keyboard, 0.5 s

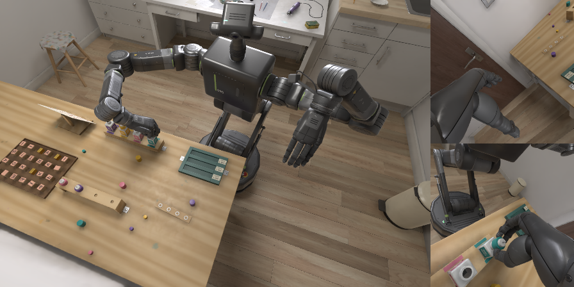R -273 794 568, 1 100 3, 99 -2 11, 19, tips 15 29 124, 24 65 125, 6 62 125, -10 43 56, -22 41 51. L 260 566 363, 0 100 0, 50 0 87, 96, tips 15 12 123, 21 -106 124, 4 -106 125, -13 -107 122, -28 -104 102. Base. Camera 901, 2 84 55, 100 -2 0

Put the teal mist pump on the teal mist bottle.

R> f6 x15 thumb 0 4 -2 index 0 -2 -1
